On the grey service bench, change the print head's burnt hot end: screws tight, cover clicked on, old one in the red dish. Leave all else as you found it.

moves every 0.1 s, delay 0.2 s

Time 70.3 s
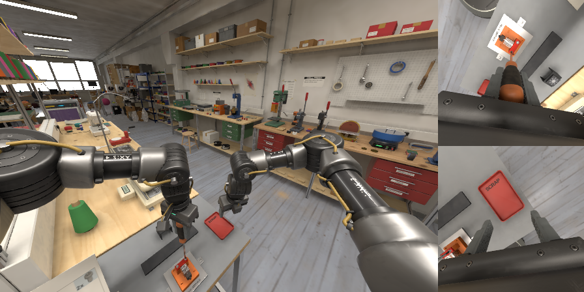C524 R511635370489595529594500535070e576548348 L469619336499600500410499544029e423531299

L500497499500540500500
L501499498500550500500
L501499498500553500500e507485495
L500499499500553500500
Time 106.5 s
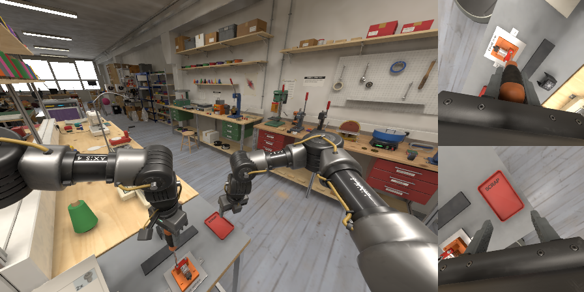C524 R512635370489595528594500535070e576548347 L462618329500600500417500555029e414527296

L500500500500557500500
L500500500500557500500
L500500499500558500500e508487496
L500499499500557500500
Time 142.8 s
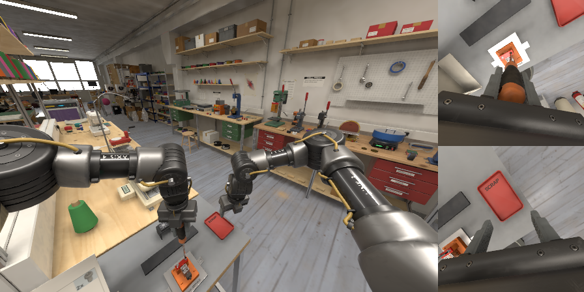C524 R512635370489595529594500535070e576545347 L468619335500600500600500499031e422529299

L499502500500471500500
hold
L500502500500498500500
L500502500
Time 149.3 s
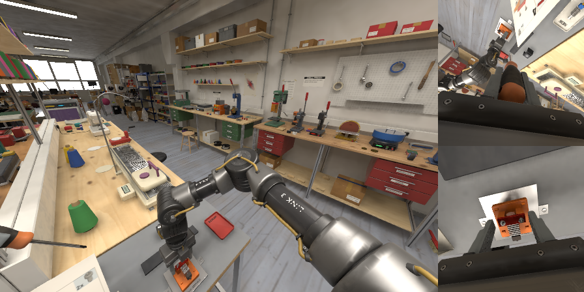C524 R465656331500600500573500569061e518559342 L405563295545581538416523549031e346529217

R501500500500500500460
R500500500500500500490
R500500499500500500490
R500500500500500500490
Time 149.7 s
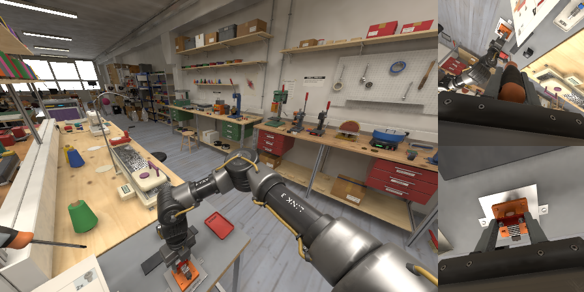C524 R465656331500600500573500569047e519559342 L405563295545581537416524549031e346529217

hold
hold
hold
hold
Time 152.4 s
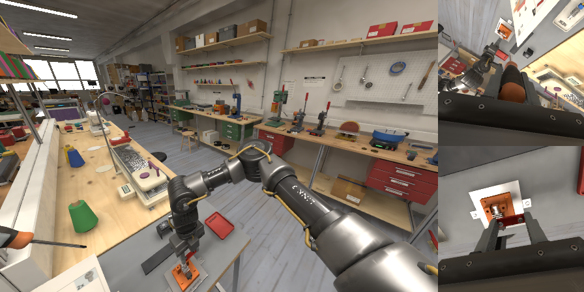C524 R476648335500600500573500569047e528553345 L405563295545581538416524549031e347529217

R552504520
R547508518
R533519512
R518530506
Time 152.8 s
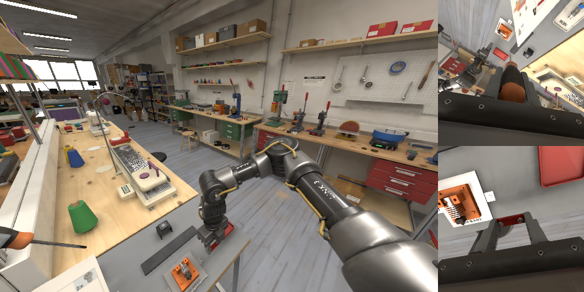C524 R497649343499600500573500569047e549552349 L405563295545581537416524549031e346529217

R506536502
R501537501e496525500
R499529500e493519500
R500519500e496511499
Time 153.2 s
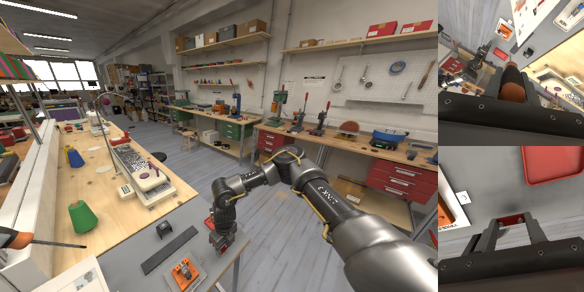C524 R504662345500600500573500569047e557560350 L405563295544581538416523549031e346529217

R500508499e498505500
hold
R501501499
hold
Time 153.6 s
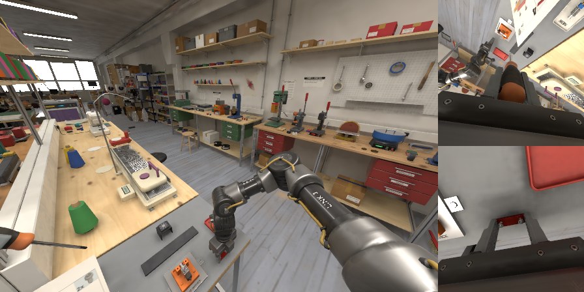C524 R504669345500600500573500569047e555566350 L405563295544581538416523549031e346530217

hold
R500501500500500500513
hold
hold
hold
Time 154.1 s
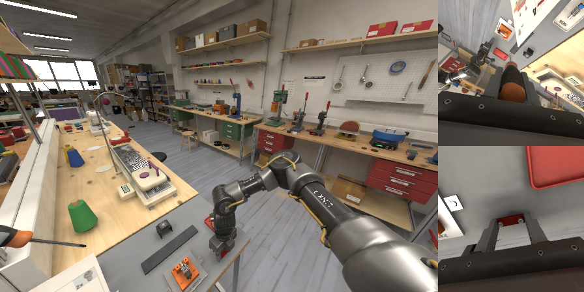C524 R504668345500600500573500569047e555565350 L405562295545581538416523549031e346529217

hold
hold
R500490500 L500499500
R500472500
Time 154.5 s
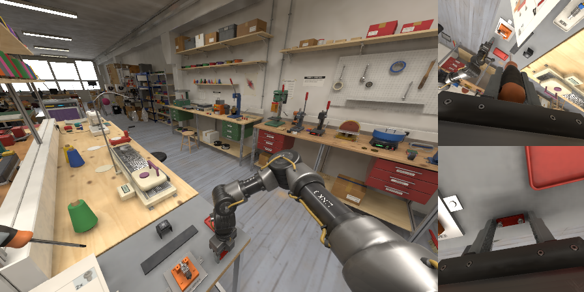C524 R504668345500600500573500569060e555565350 L405562295545581537416523549031e346529217

R495459498501500501484
R486458492503500502500
R474469485506500505500
R459484478508500508500
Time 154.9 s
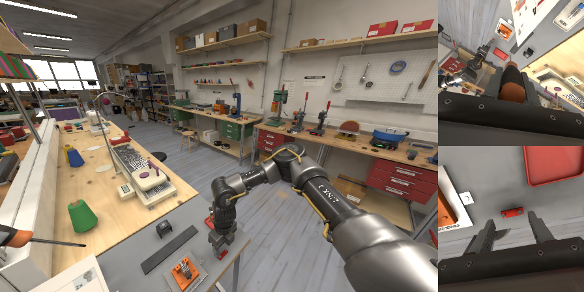C524 R503656345499600501573500569060e556558350 L405562295545581537416524549031e346529217

R450494474510500510500
R447497472511500510500e451501493
R449500474510500510500e449502490
R455504476509500509500
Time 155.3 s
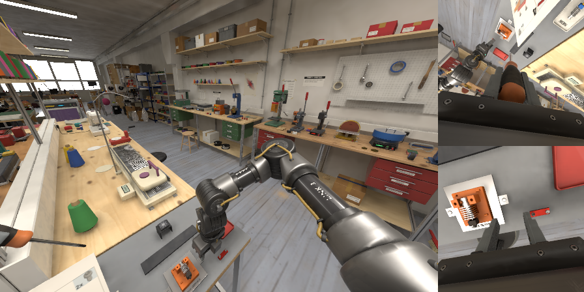C524 R486650336488598513573500569044e546554349 L405562295544581537416523549031e346529217

R468506482507500507500
R485504491
hold
hold
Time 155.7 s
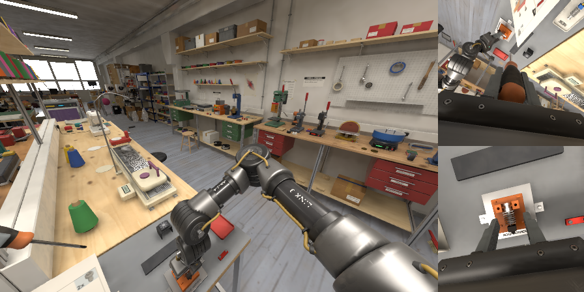C524 R469652328477594525573500568044e527557346 L405563295545581537416524549031e347529217

hold
R501511500500499501493
R500522499
R501521500
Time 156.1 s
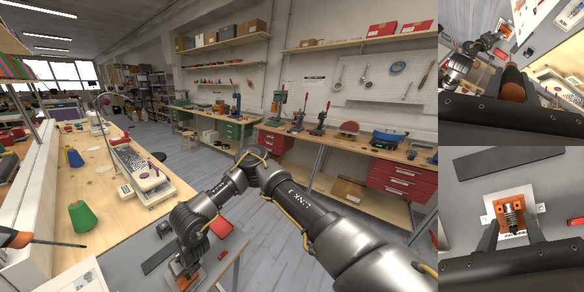C524 R469652327477594525573500569044e526558345 L405563295544581537416523549031e346529217

R501513501
R501505500
hold
hold
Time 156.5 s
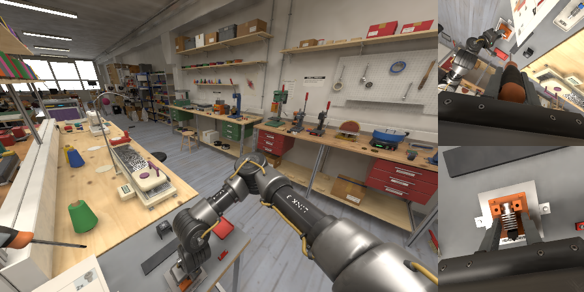C524 R469660327476594525572500569037e527564345 L405563295545581537416524549031e346529217

R500500500500500500463
hold
hold
hold
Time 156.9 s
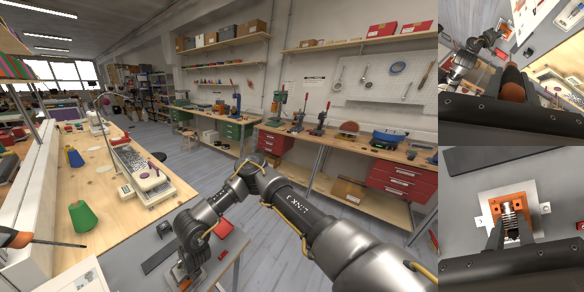C524 R469660327476594525572500569022e527565345 L405563295545581538416523549031e346529217

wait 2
R500492500
R501483502
R507479512
R514483524
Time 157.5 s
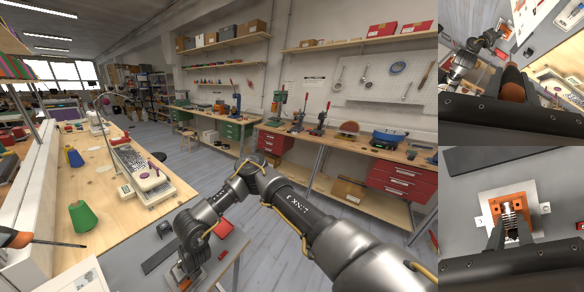C524 R469659327476594525572500569021e527564345 L405563295545581537416524549031e346529217

R521491536
R525499543
R527504546
R526504545e543501505
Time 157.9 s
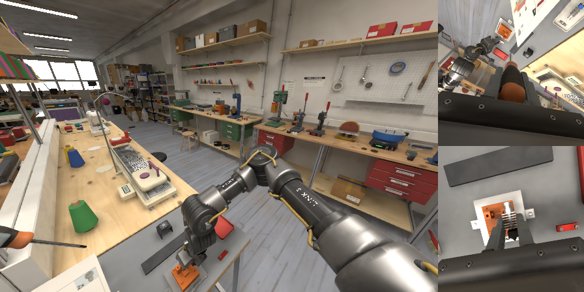C524 R474652336476594525572500569021e537559348 L405563295545581538416524549031e347529217

R526504544e539500503
R525503544e536501501
R525504545e532502500
R526504545
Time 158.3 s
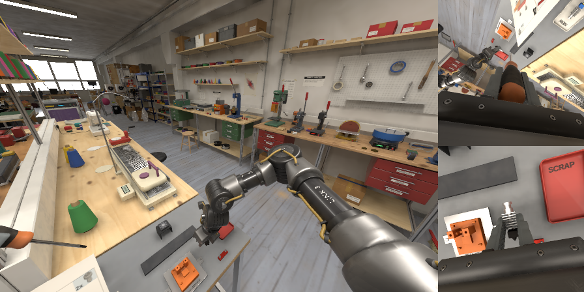C524 R485653355476594525572500569021e555559350 L405562295544581537416523549031e346529217

R527504545
R525504542
R515501527500500501500
R506500509
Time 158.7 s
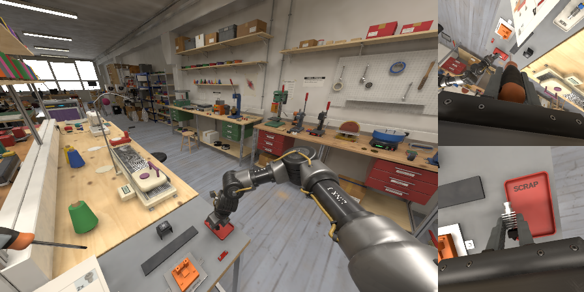C524 R496656373476594524572500569021e566561350 L405563295544581537416523549031e346530217

hold
hold
hold
hold
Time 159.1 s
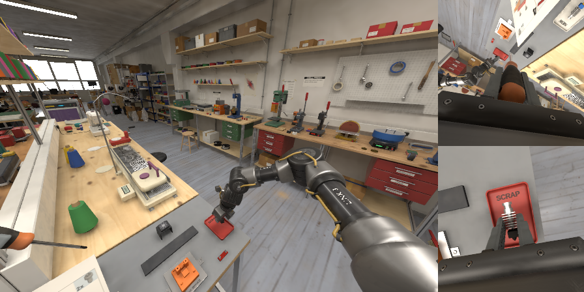C524 R501657380475594524572501569021e570562349 L405563295545581537416524549031e346530217

R499510501500500499500
R499520502
R499524502
R500519502
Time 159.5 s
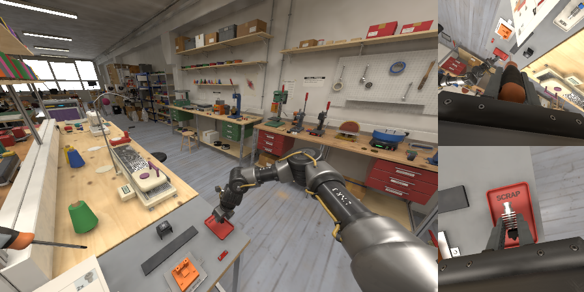C524 R500658380476594524572501569021e569562350 L405563295544581537416523549031e346530217

R500513500
R501508499
R500503499
hold
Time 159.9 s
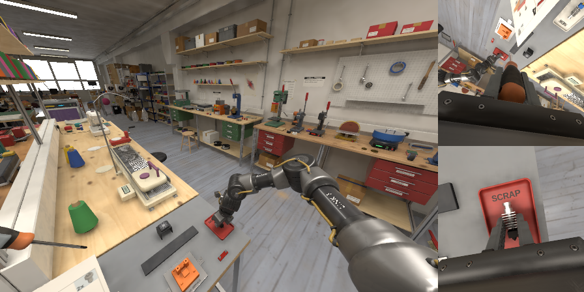C524 R500666381476594524572500569021e567568349 L405563295545581537416524549031e346530217

hold
R500501500500500500517
hold
hold
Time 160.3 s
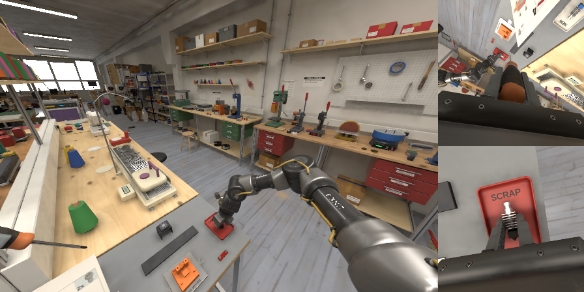C524 R500667381476594525572500569021e567569350 L405563295545581538416523549031e346530217

hold
R500497500
R500484500
R498470500500500500508
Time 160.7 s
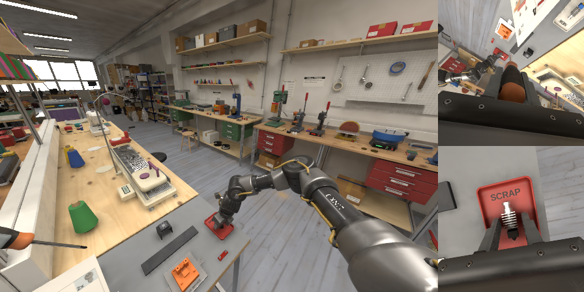C524 R500667381476594525572500569038e567569350 L405563295545581537416524549031e346530217

R493461499e497473501
R487460498e491472501
R482460498e487473500
R479462499
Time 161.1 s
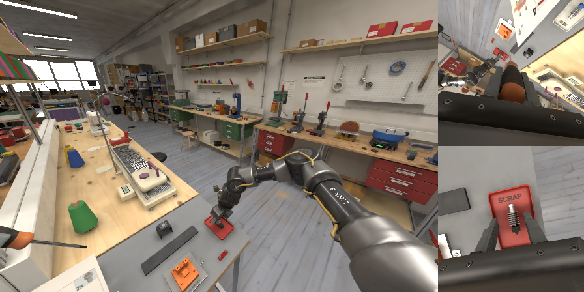C524 R498654381476594525572500569046e568561350 L405563295544581537416523549031e346529217

R487477498
hold
R500500500
hold
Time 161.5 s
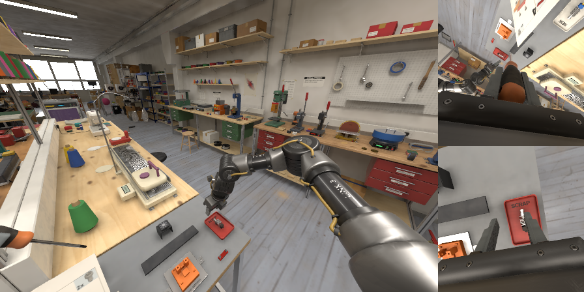C524 R492642380476594525572500569046e564552350 L405563295545581538416524549031e347529217

hold
B500500502
B500500510
B500500522
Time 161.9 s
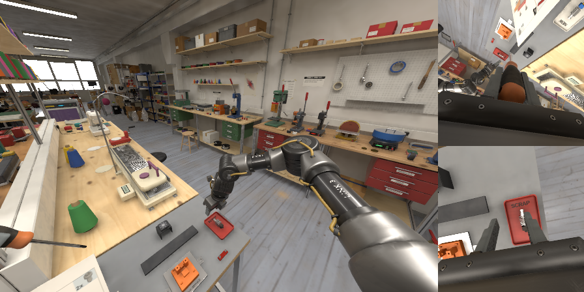C524 R492642380476594525572500569046e563552350 L405562295544581537416523549031e346529217

R499499499 B500500534
L498500498 B500500544
R498499499 B500500553
B500500560
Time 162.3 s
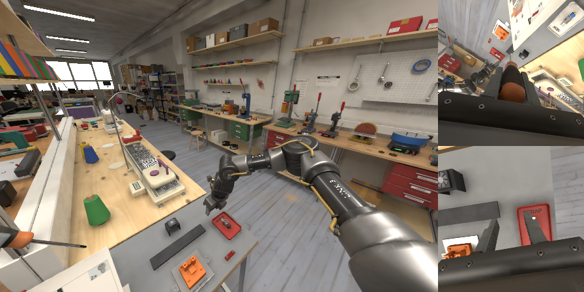C524 R491642380476594524572500569046e565552348 L405562295544581537416523549031e346529219

R499500499 B500500567
L500499499 B500500571
B500500576
B500500578
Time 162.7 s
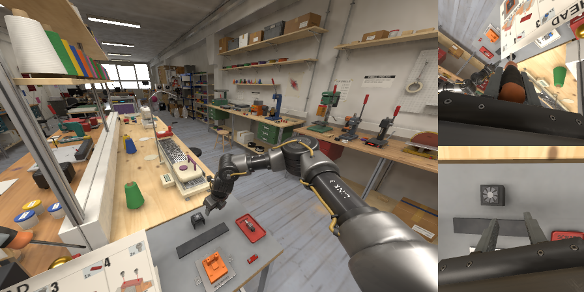C524 R491642380476594524572500569046e566552348 L405563295545581537416524549031e346529221

B500500578
R500499500 B500500576
L501500499 B500500573
B500500568
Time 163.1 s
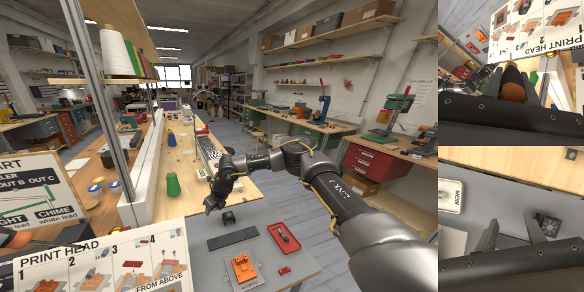C524 R491642380476594524572500569046e566552348 L405563295545581538416524549031e347529221

B500500561
B500500554
B500500545
R501500500 L501499501 B500500535
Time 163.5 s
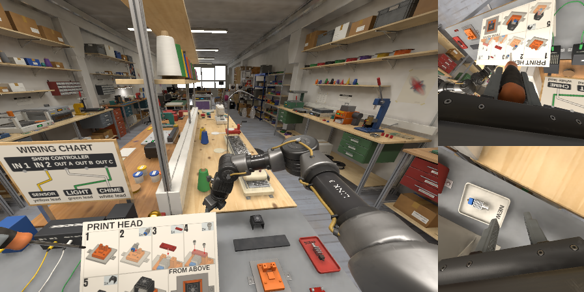C524 R491642380476594525572500569046e565552349 L405563295545581538416524549031e346530220

R502500500 B499500524
L502499501 B499500513
R503500500 L503499501
hold
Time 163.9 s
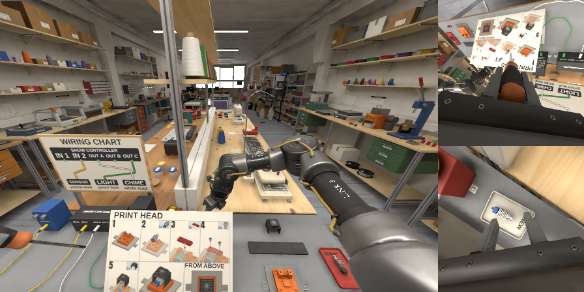C524 R492642380476594525572500569046e563552350 L405563295545581538416524549031e347529217

L501500501
hold
hold
hold
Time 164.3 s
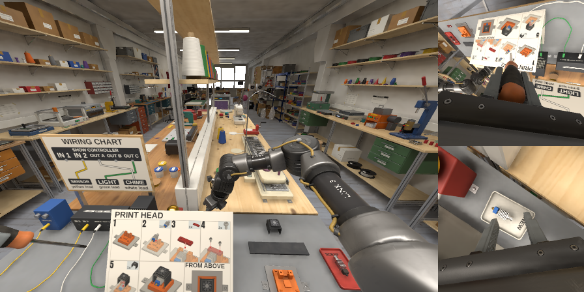C524 R492642380476594525572500569046e563552350 L405562295544581537416523549031e346529217

hold
hold
R499503500496513502500
R497505499491527503500
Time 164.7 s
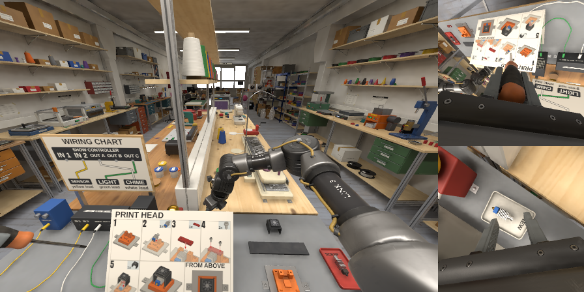C524 R492642380476594525572500569046e563552350 L405563295545581538416524549030e346529217

R496507498489534503500
R496507498490534503500
R497507499490534503500
R497507499490534503500
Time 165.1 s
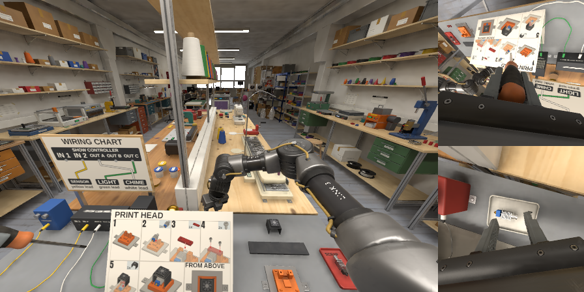C524 R491644380480596522590509544046e559555350 L405563295544581537416523549030e346529217

R497506499491534503500
R497506498491534502500
R496506498492534501500
R496507498492535501500e484507499
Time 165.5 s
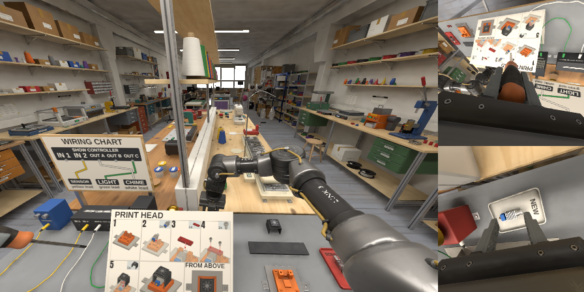C524 R489647379486598516598516488046e554559350 L405563295544581537416523549030e346529217

R496507498493535500500
R497506499493535500500
R496506498494535500500e482501498
R497506499494535499500e480495497
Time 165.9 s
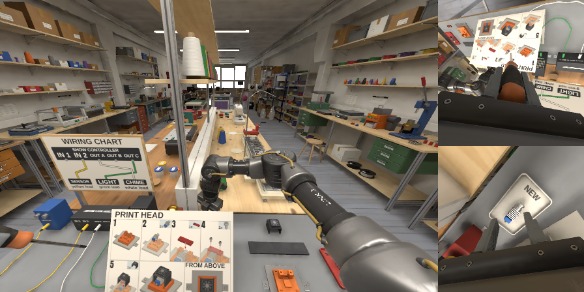C524 R488650379492599510579513441046e548563350 L405562295545581537416524549030e346529217

R496506499495534498500e478493497
R497506498495534498500e480497496 Le500501500
R497505498495535498500e480498497
R497505499495533498500e481501494
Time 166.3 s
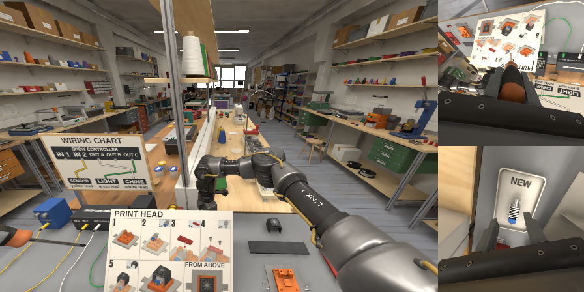C524 R486651378497600505541506409046e540560349 L405561295544581538416523549030e346528217

R498506498497521499500
R499501500499508500500
hold
hold
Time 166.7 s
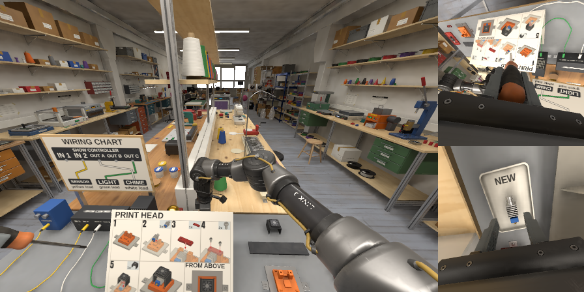C524 R485655378500600500504500400046e533563347 L405563295545581537416524549030e346529217

hold
R501512498500499500489
R501524497
R501528497
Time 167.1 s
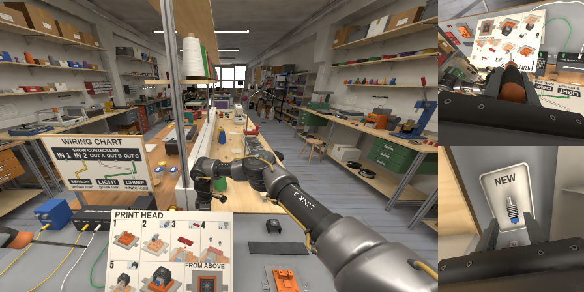C524 R485655378500600500504500400046e533563347 L405563295545581537416523549030e346529217

R500522499501499500500
R500515500
R500508499
R500503499
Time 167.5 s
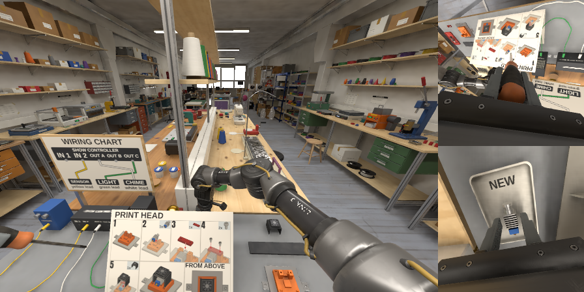C524 R485665377500600500506500400035e532570346 L405563295545581537416524549030e346529217

hold
hold
R500500500500500500465
hold
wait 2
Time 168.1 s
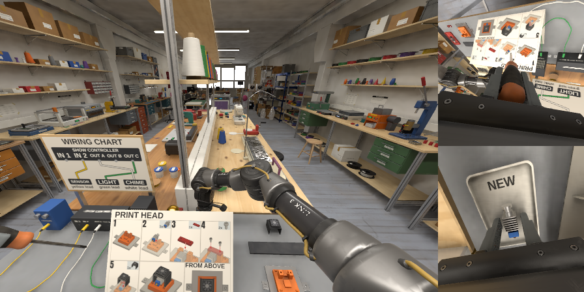C524 R485667377500600500506500400035e532571346 L405563295545581537416524549030e346529217

hold
hold
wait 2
R500491500
R500480500
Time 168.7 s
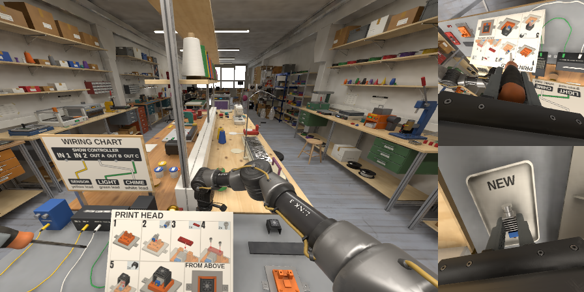C524 R485667377500600500506500400021e532571346 L405563295545581537416524549030e346529217

R500468500
R501460500e505469504
R501454500e506461502
R501454499e505461500
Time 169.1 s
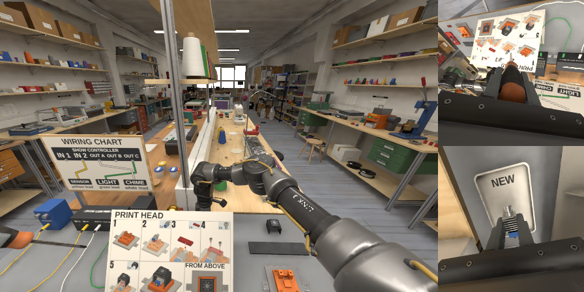C524 R485657377500600501506501400021e533567347 L405563295545581537416524549030e346529217

R501471499e502476499
R500489500e499490499
hold
R500500501
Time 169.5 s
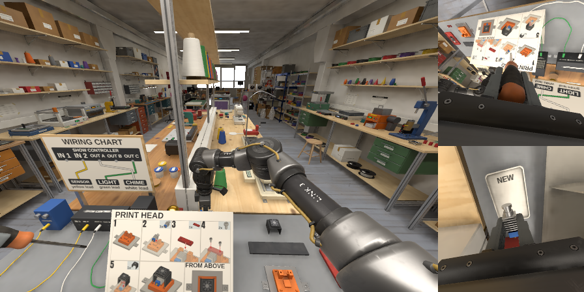C524 R485642377500600500506500400021e535553348 L405563295545581538416523549030e346529217

hold
B500500498
B500500490
B501500478
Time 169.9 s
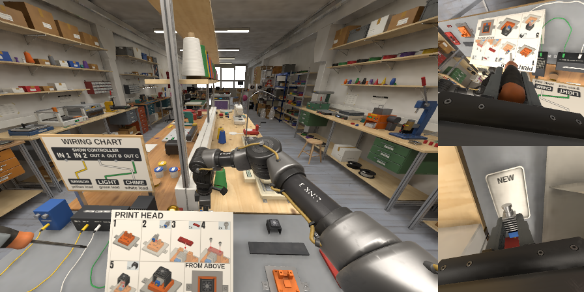C524 R485643377500600500506500400021e535552347 L405563295545581537416524549030e346529217

B502500466
R502501502 L502500503 B502500456
R503501502 L503500503 B502500446
B503500439
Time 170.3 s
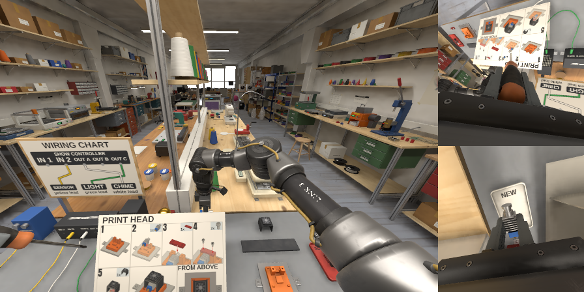C524 R485642377500600500506500400021e533552348 L405563295545581538416524549030e347530215

R502499499500501500500 B503500432
B503500427
L501499500 B503500423
R501500500 B504500421
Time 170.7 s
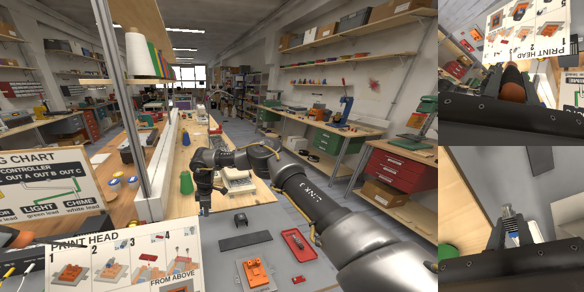C524 R486642377500600500505500400021e532552348 L405563295545581537416524549030e347529213

B504500422
B503500424
B503500427
B503500432
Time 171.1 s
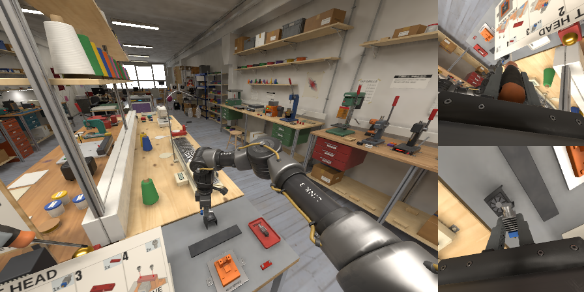C524 R486643377500600500505500400021e532552348 L405563295545581537416524549030e346529212

B503500440
B502500448
L499500499 B502500458
R499499499 B502500467
